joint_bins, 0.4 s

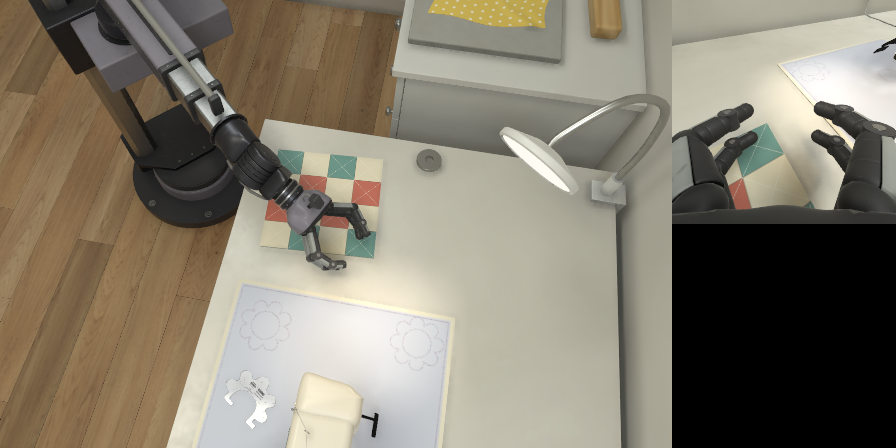R joints -2 67 59 33 -30 52, 866 99 55, 85 31 -42, 34 -94 1, 64, tips 18 -40 141, 18 40 141, -18 40 141, -18 -40 141. Torso joints 588. Camera 1199 -146 1060, -36 23 -91, 56 83 -1

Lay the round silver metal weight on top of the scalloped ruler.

101 119 120 101 138 159 129 128 128 128 128 128 128 128 128 128 128 128 128 128
